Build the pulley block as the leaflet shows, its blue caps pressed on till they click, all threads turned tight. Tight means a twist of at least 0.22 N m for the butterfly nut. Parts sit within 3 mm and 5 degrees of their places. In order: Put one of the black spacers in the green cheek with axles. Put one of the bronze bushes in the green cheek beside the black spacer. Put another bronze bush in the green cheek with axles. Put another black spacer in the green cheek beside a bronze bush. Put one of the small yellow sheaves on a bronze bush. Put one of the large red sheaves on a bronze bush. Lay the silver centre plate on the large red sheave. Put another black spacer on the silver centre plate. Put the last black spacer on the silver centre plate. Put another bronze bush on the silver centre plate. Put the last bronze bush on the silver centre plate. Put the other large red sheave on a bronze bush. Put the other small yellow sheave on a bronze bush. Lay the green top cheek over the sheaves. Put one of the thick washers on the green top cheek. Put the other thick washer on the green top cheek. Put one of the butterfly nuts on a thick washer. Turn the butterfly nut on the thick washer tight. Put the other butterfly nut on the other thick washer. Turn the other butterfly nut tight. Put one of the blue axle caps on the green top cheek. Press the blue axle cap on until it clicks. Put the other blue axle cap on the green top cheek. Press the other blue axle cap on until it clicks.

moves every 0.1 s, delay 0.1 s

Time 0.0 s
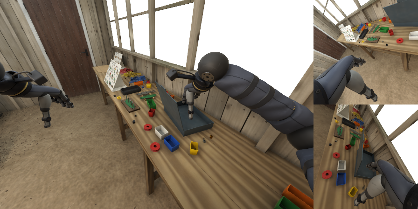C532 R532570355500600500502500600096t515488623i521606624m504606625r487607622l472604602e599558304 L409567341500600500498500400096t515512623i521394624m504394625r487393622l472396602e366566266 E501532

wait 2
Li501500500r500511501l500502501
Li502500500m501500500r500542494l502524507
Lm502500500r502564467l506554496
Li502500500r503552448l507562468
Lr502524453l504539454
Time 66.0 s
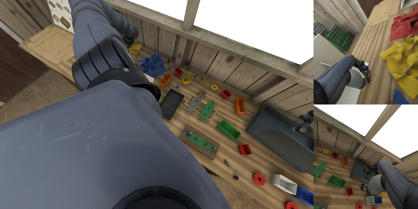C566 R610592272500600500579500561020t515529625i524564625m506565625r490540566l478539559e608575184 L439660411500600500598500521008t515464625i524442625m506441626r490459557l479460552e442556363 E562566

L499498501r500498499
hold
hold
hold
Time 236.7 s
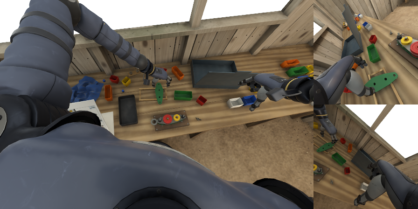C566 R588605307500600500491500600071t515488623i516604624m506544575r490540566l479539560e633574217 L506659354500600500401500487070t515496624i524411625m506410625r490460566l478461560e435547341 E520566

L495522503500505500500e502518500
L495530504500506500500e505526500
L496531503500505501500
L498525502
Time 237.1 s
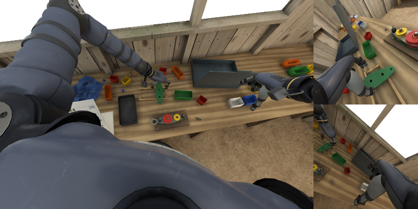C566 R588604307500600500491500600071t515488623i516604624m506544575r490540566l479539560e633574217 L504668355500600500400500494070t515496624i524411625m506410625r490460566l478461560e437554341 E520566

L500516500
L500506499
hold
hold
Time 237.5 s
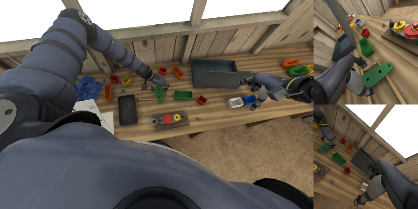C566 R588604307500600500491500600071t515488623i516604624m506544575r490540566l479539560e633574217 L504674355499600500400499496070t515496624i524411625m506410625r490460566l478461560e439560341 E520566

hold
hold
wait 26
L500508500
L500517500500500499500
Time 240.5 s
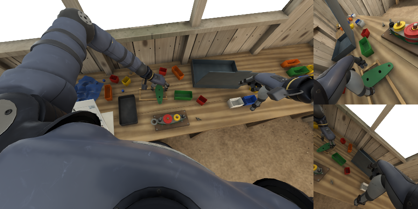C566 R588604307500600500491500600071t515488623i516604624m506544575r490540566l479539560e633574217 L504674355500600500400500495070t515496624i524411625m506410625r490460566l478461560e438560341 E520566

L500520499
L500517500
L500510500
hold
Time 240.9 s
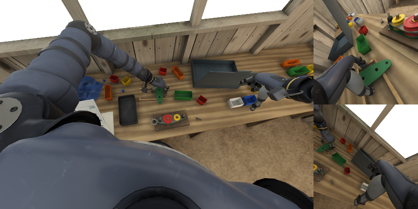C566 R588604307500600500491500600071t515488623i516604624m506544575r490540566l479539560e633574217 L504682355500600500400500495070t515496624i524411625m506410625r490460566l478461560e439568340 E520566

hold
hold
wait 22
Lt500495500i500505500m500505500
hold
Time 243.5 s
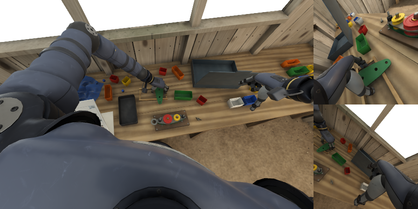C566 R588604307500600500491500600071t515488623i516604624m506544575r490540566l479539560e633574217 L504682355500600500400500495069t515495624i524412625m506411625r490460566l478461560e439568340 E520566

Lt500495500i500505500m500505500
Lt500495500i500505500m500505500
Lt500495500i500505500m500505500
Lt500495500i500505500m500505500
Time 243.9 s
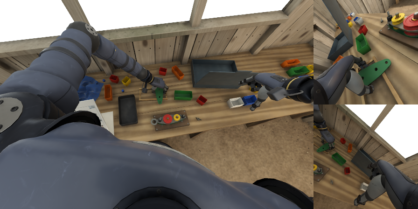C566 R588604307500600500491500600071t515488623i516604624m506544575r490540566l479539560e633574217 L504682355500600500400500495057t515489624i524418625m506417625r490460566l478461560e439568340 E520566

Lt500496500i500505500m500499500
Lt500501500i501500500m500501500
Lt500495500i500502500m500503500l500500499
Lt501490499i499504499m500506499r500500497l501500497
L500498500t501486499i499507500m500507499
L500488500t501488499r500500497
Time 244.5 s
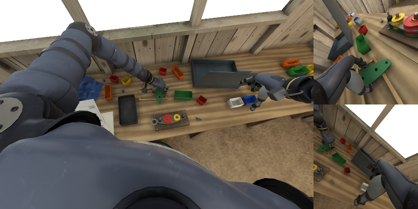C566 R588604307500600500491500600071t515488623i516604624m506544575r490540566l479539560e633574217 L504682355500600500400500495052t515486624i524420625m506418625r490460564l479461558e439568340 E520566

L501478499500499500500t501487498i500508499m500508498r500500497l501500497
L504471495500494500500
L507469490500489500500r500500497
L510473487500485500500t500486498i499506499m500507499r500500497l500500498
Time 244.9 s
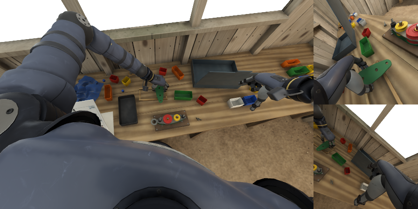C566 R588604307500600500491500600071t515488623i516604624m506544575r490540566l479539560e633574216 L505673354500600500401500490051t515487624i524422625m507420625r490460561l479461555e437562340 E520566

L511479486500482500500
L512482485500481500500
L512482485500482500500r500499498l500499498
L512483485500482500500e492511496
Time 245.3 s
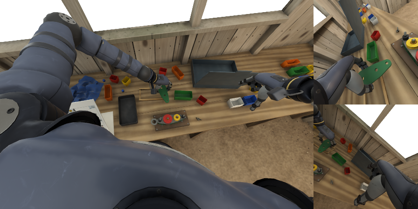C566 R588604307500600500491500600071t515488623i516604624m506544575r490540566l479539560e633574217 L510664348500600500407500464051t515486624i524422625m507419625r491460559l479461553e428562339 E520566

L511484486500481500500e497511497
L511484486500481500500t501486499r499499499l500499499e501511498
L510485487500481500500e504510499
L510486488500481500500
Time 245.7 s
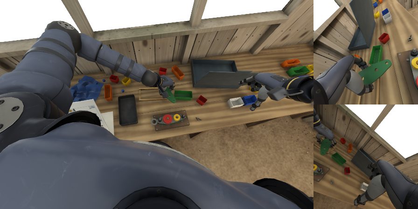C566 R588604307500600500491500600071t515488623i516604624m506544575r490540566l479539560e633574217 L514657342500600500420500439051t515486624i524422625m507419625r490459557l479459551e426567337 E520566

L508488490500481500500r500498499l500499500
L506491492500482500500
L505492493500482500500
L503495493500481500500e515510500
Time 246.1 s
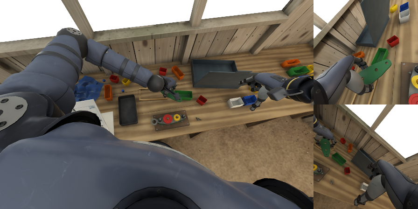C566 R588604307500600500491500600071t515488623i516604624m506544575r490540566l479539560e633574217 L517653338500600500441500420051t515486625i524421625m507419625r490457556l478458551e429572337 E520566

L501497492500481500500e516510500
L501499489500482501500e517514498
L501500483500482501500e519516497
L501501477500481500500e522519495
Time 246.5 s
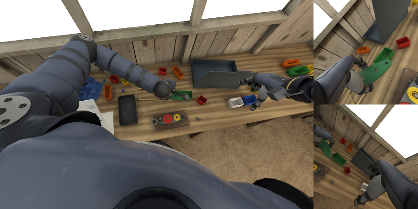C566 R588604307500600500491500600071t515488623i516604624m506544575r490540566l479539560e633574217 L518652334500600500465500406051t515486625i524421625m507419625r490457556l478458551e436577336 E520566

L501502474500481500500e523521493
L502502471500481500500e525523491
L502503468500482500500
L502505468500482501500
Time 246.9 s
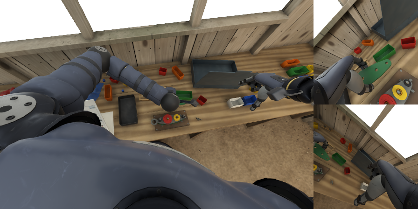C566 R588604307500600500491500600071t515488623i516604624m506544575r490540566l479539560e633574217 L519653322501600500493500400051t515486625i524421625m507419625r490457556l478458551e445586334 E520566

L501508470500483501500
L501514478500487500500
L501517487500492500500e510515489
L499511494e506506495
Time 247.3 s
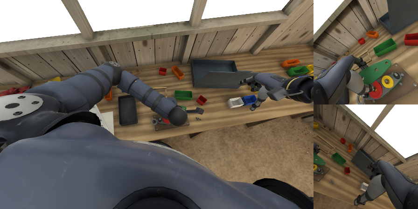C566 R588604307500600500491500600071t515488623i516604624m506544575r490540566l479539560e633574217 L519658311501600500515500401051t515486625i524421625m507419625r490457556l478458551e454597327 E520566

hold
hold
L500499500500500500500
hold
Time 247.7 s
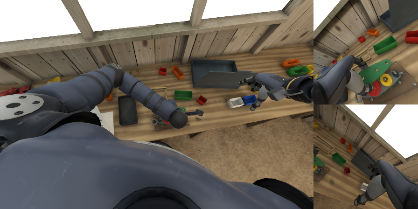C566 R588604307500600500491500600071t515488623i516604624m506544575r490540566l479539560e633574217 L519660310500600500517500401051t515486625i524421625m507419625r490457556l478458551e456599325 E520566

hold
hold
hold
hold
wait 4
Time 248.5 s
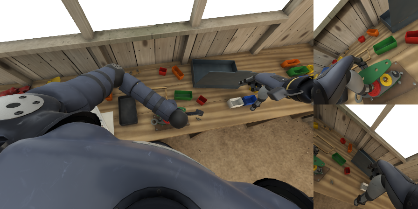C566 R588604307500600500491500600071t515488623i516604624m506544575r490540566l479539560e633574217 L519660310500600500517500401051t515486625i524421625m507419625r490457556l478458551e456599325 E520566

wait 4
L501503493
L503507486
L503508485
L503506488
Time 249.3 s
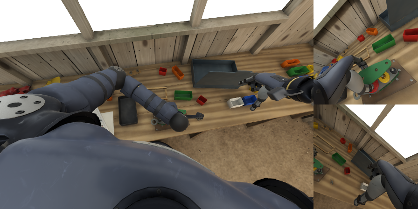C566 R588604307500600500491500600071t515488623i516604624m506544575r490540566l479539560e633574216 L520662307500600500517500401051t515486625i524421625m507419625r490457556l478458551e457601324 E520566

L501505494
L500505498
L500506500
L500507500
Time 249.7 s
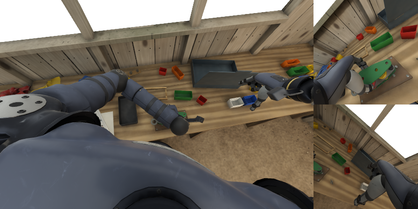C566 R588604307500600500491500600071t515488623i516604624m506544575r490540566l479539560e633574217 L521665304500600500517500401051t515486625i524421625m507419625r490457556l478458551e458603322 E520566

L500508500
L500508500
L500509500
L499509500e501501499
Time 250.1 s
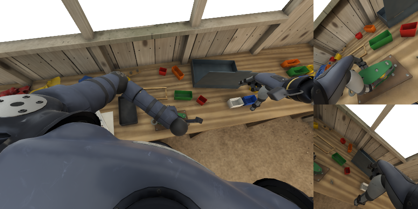C566 R588604307500600500491500600071t515488623i516604624m506544575r490540566l479539560e633574217 L521669305500600500517500401051t515486625i524422625m507419625r490457556l478458551e458604321 E520566

L499505500e501499500
hold
hold
hold
hold
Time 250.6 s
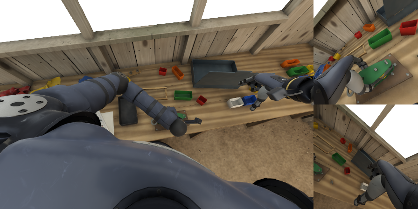C566 R588604307500600500491500600071t515488623i516604624m506544575r490540566l479539560e633574217 L521671305500600500517500401051t515487625i524422625m507420625r490457556l478458551e458605320 E520566

hold
hold
hold
hold
hold
hold
hold
hold
hold
Lt502486498i500506500m499507499
hold
hold
hold
hold
hold
hold
hold
hold
hold
hold
hold
hold
hold
hold
hold
Lt500486498
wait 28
L500500500t500489499i499505499m500505499
Lt500496500i500502500m500502500
Lt500501500i500499500m500499500
Lt500502500i500498500m500498500
Lt500503500i500496500m500496500
Lt500504500i500495500m500496500
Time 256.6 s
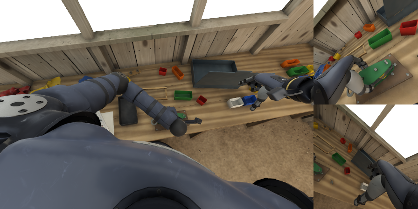C566 R588604307500600500491500600071t515488623i516604624m506544575r490540566l479539560e633574217 L521671305500600500517500401054t515488625i524420626m506418626r490457556l478458551e458605320 E520566

Lt500504500i500494500r500500503l501502502
Li500497500r500501504l500501503
Lt500501500r500502507l501502506
Lr500501504
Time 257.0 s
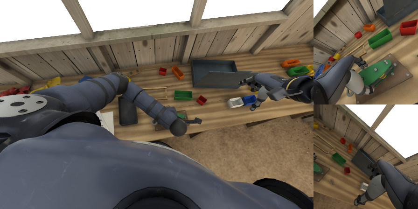C566 R588604307500600500491500600071t515488623i516604624m506544575r490540566l479539560e633574217 L521671305500600500517500401063t515492625i524414626m506414626r490458558l478460553e458605320 E520566

L500498500r500499503l500500503
L500490500r500500502l500500502
L500483501500501500500l500500502
L499482510500504500500
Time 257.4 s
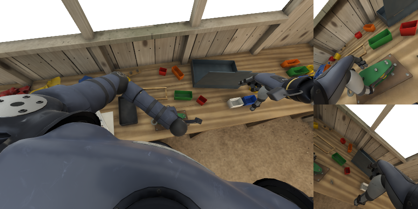C566 R588604307500600500491500600071t515488623i516604624m506544575r490540566l479539560e633574217 L521669305500600500517500401063t515492625i524414626m506414626r490458563l478460557e458604321 E520566

L498487521500508500500r500501502
L494494533500511500500e481476521
L489497539500512500500e474472521
L480486531e469475517
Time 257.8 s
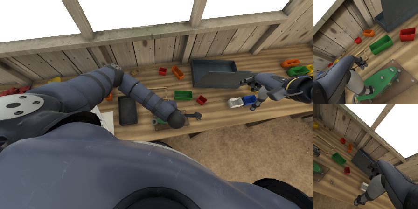C566 R588604307500600500491500600071t515488623i516604624m506544575r490540566l479539560e633574217 L520664313500600500506500400063t515493625i524414626m506414626r490460565l478460559e453597327 E520566

L474473519e468477513
L482471516500505500500e473475512
L494475521500513500500
L502480523500517500500
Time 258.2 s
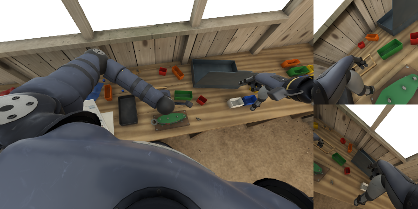C566 R588604307500600500491500600071t515488623i516604624m506544575r490540566l479539560e633574217 L512655324500600500497500400063t515492625i524414626m506414626r490460566l478460559e441586333 E520566

L505484523500516500500
L504488519500513500500
L502491513500510500500
L501495506
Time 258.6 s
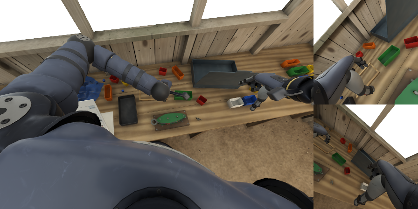C566 R588604307500600500491500600071t515488623i516604624m506544575r490540566l479539560e633574216 L513648333500600500474500403063t515492625i524414626m506414626r490460566l478460559e433576336 E520566

hold
hold
hold
L500500500
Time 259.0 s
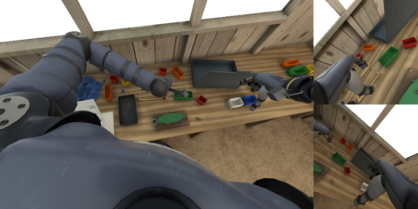C566 R588604307500600500491500600071t515488623i516604624m506544575r490540566l479539560e633574217 L513646335500600500470500405063t515492625i524414626m506414626r490460566l478460559e432575337 E520566

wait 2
Lt500501500i499498500m500503499
Lt500507501i497492501m499518492
Lt500514500i494485500m499533476
Lt500517499i493484498m500535460
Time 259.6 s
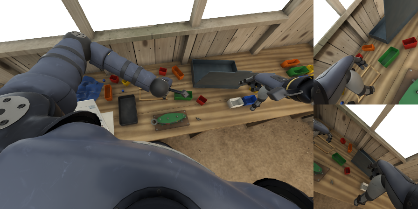C566 R588604307500600500491500600071t515488623i516604624m506544575r490540566l479539560e633574217 L513646334500600500470500405064t515494625i523411626m506420624r490460566l478460559e432575337 E520566

Lt500513498i494489497m501523459
Li497495498m500510474
Lm501503489
Lm500501496
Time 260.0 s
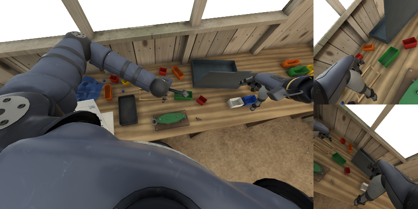C566 R588604307500600500491500600071t515488623i516604624m506544575r490540566l479539560e633574217 L513647334500600500470500404071t515511623i516396624m506455578r490460566l478460559e432575337 E520566

hold
hold
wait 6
L495502507500496500500t500491501i499504501e498498500
L489506515500492500500t500484501i499512501e494499499
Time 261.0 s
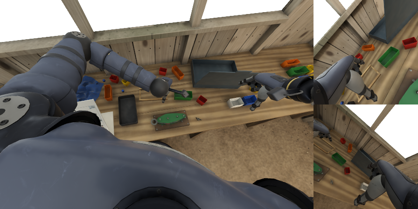C566 R588604307500600500491500600071t515488623i516604624m506544575r490540566l479539560e633574217 L513647334500600500470500405071t515512623i515396624m506456574r490460566l478460559e432575337 E520566

L482509522500487500500t500485499i500512501e490502497
L477511527500483500500t500488494i500509499e488503496
L475512531500482500500t500488486i500509490e488503496
L474513533501481500500t501489485i500511484e489503496
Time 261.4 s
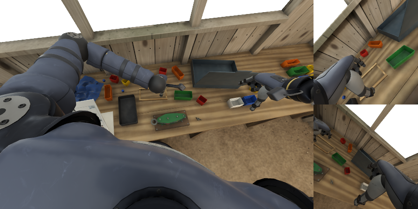C566 R588604307500600500491500600071t515488623i516604624m506544575r490540566l479539560e633574217 L506650343500600500488500401047t515495622i515409626m506456574r490460566l478460559e428575336 E520566

L473513535501481500500t501490488i501510484e490503496
L472513537500481500500t501495494i502509490e491503496
L471514539500482500500t501494498i501503497e492502497
L470513541500482500500i500503499e495501498
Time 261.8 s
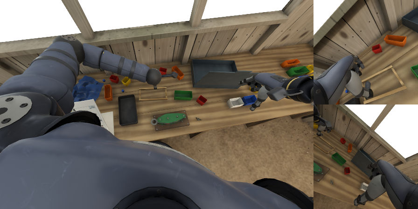C566 R588604307500600500491500600071t515488623i516604624m506544575r490540566l479539560e633574217 L495656358500600500516500401027t516482607i516423608m506456574r490460566l478460559e424576334 E520566

L469512542500482500500t500499500e496502498
L469513542500483500500t500498499i501504499m500500498r500500499l500500499e498503498
L469513541501482500500t499501500i500501500m501500500r500500501l500501501e503505499
L470513541501482500500t500499499i501503499m500500499r500500499l501500500e507506500
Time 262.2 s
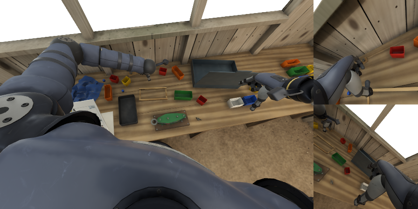C566 R588604307500600500491500600071t515488623i516604624m506544575r490540566l479539560e633574217 L481662376500600499542499409023t517479606i516426607m506456574r490460566l478460559e422577333 E520566

L471513541500482500500t500499500i500501500m500500501r500500501l501500501e512507501
L471513540500482501500i500502500r499500500e517508502
L474515536501483501500t500495499i500505499m500500498r500500498l500500498e522510502
L477517531501485500500t500500501i500500501m500500501r499500500l500501500
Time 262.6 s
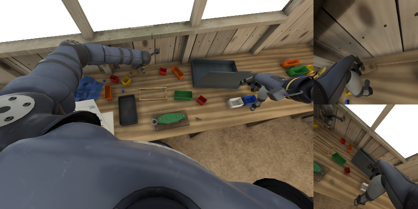C566 R588604307500600500491500600071t515488623i516604624m506544575r490540566l479539560e633574217 L469667394500600499565499424020t517478606i517429607m506456574r490460566l479461560e427580334 E520566

L484519521501490500500m500500501r500500501
L491519512501494500500t500502501l500500501
L497513505
L499504501
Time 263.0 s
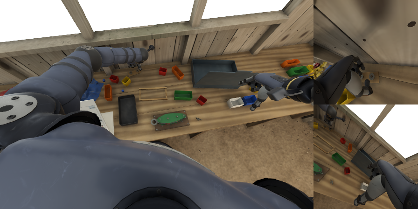C566 R588604307500600500491500600071t515488623i516604624m506544575r490540566l479539560e633574216 L461676404501600500576499435020t517477607i517429608m506456575r490460566l479461560e437586333 E520566

hold
hold
hold
hold
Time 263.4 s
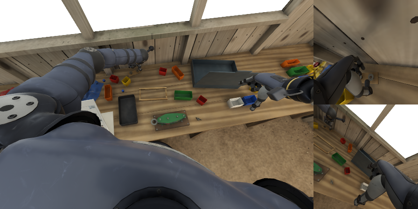C566 R588604307500600500491500600071t515488623i516604624m506544575r490540566l479539560e633574217 L461677404500600500576500436020t517477607i517429608m506456575r490460566l479461560e438586333 E520566

L499508500
L499517499499500501500
L500521499
L501518500500500500500
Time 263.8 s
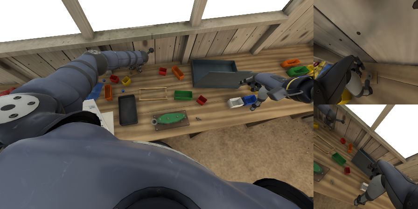C566 R588604307500600500491500600071t515488623i516604624m506544575r490540566l479539560e633574217 L461681404500600500576500435020t517477607i517429608m506456575r490460566l479461560e440589332 E520566

L500510500
L500503499
hold
hold
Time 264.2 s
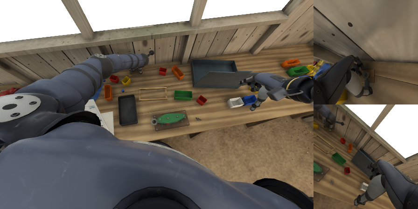C566 R588604307500600500491500600071t515488623i516604624m506544575r490540566l479539560e633574217 L461685404500600500576500436020t517477607i517429608m506456575r490460566l479461560e444592331 E520566

hold
hold
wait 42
Lt501495500i501505500
hold
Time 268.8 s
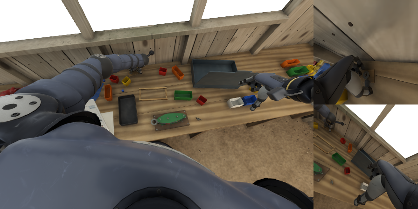C566 R588604307500600500491500600071t515488623i516604624m506544575r490540566l479539560e633574217 L461685404500600500576500436020t517477607i517429608m506456575r490460566l479461560e444592331 E520566

Li501505500
Li500505500
Lt500499500i500505500
Lt500498500i500505500
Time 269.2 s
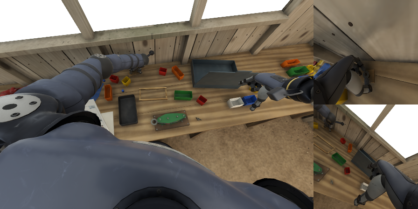C566 R588604307500600500491500600071t515488623i516604624m506544575r490540566l479539560e633574217 L461685404500600500576500436011t517472607i518436608m506456575r490460566l479461560e444592331 E520566

Lt500501499i500501499
Lt500499498i500502498m500500498r500500498l500500499
Lt500497498i501503498m500500497r500500497l501500497
Lt500496499m500500497
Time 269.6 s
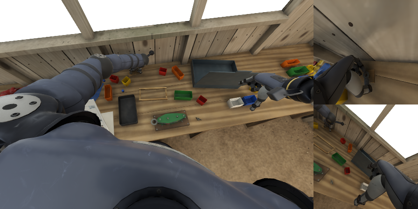C566 R588604307500600500491500600071t515488623i516604624m506544575r490540566l479539560e633574217 L461685404500600500576500436011t517472606i518438607m506456574r490460565l478461559e444592331 E520566

L500499500i500504499m500500497r500500497
L499498500i500504499m500500497r500500497l501500498
L499496501m500500497l500500498
L500494500m500500497r500500497l500500498
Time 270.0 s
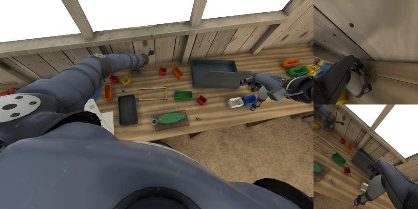C566 R588604307500600500491500600071t515488623i516604624m506544575r490540566l479539560e633574217 L461684404500600500577500436009t518471606i518437608m506456570r490460562l479461556e444592331 E520566

L501491500m500500497l500499498
L500488499
L502482497i501505498m500500497r500499498l500499498
L508475491500502500500e480482507
